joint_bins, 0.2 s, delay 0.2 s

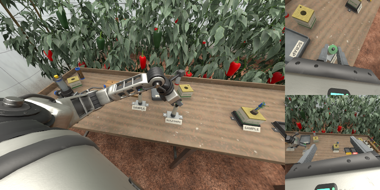R joints 36 75 43 142 -82 94 19, 296 -288 492, 93 24 -29, 33 -88 35, 110. L joints 42 34 -45 115 -131 74 11, 482 65 133, 45 -47 -76, -72 -69 0, 28. Torso joints 461. Base. Head 32 44. Camera 110 44 488, 61 39 -69, 54 -84 0

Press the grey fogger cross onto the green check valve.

128 128 128 128 128 128 128 255 128 129 129 130 129 129 129 105 128 128 128 128 128 128
